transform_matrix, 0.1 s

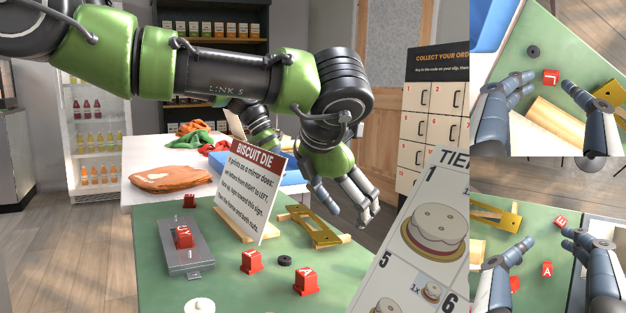R 589 -97 117, 45 16 -88, 43 -90 5, 41, tips 0 -30 145, 12 29 147, -12 29 147. L 531 283 59, 3 19 -98, 65 -75 -12, 42, tips 0 30 145, 12 -29 147, -12 -29 147. Base. Camera 344 -605 328, 12 97 -21, 99 -12 -2
right matrix: 0.786 0.426 0.447 0.589 0.398 -0.903 0.162 -0.097 0.473 0.051 -0.880 0.117; gripper: 0.041; thumb: 0.000 -0.030 0.145; index: 0.012 0.029 0.147; middle: -0.012 0.029 0.147
left matrix: 0.758 0.652 0.031 0.531 0.636 -0.748 0.188 0.283 0.146 -0.122 -0.982 0.059; gripper: 0.042; thumb: 0.000 0.030 0.145; index: 0.012 -0.029 0.147; middle: -0.012 -0.029 0.147
base: 0.000 0.000 0.000

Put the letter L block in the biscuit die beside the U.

right matrix: 0.836 0.219 0.502 0.604 0.206 -0.975 0.082 -0.100 0.508 0.035 -0.861 0.104
left matrix: 0.757 0.652 0.031 0.531 0.636 -0.748 0.188 0.283 0.146 -0.122 -0.982 0.059
